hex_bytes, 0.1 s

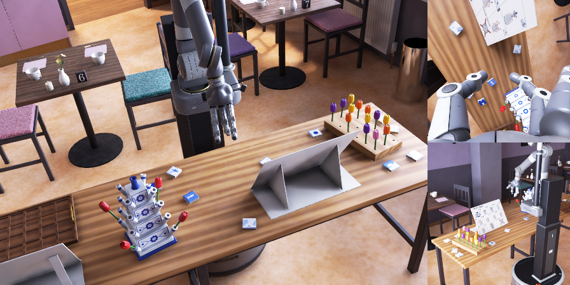R -46 945 1347, 14 98 -17, -4 -16 -99, 46, tips 0 -36 175, 30 125 157, 0 34 178, -30 124 157. Base. Camera 1296, -6 60 80, 99 10 0

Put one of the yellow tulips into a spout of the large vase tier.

9227848248217D3833B19800800800800800800800800800800800800800800800
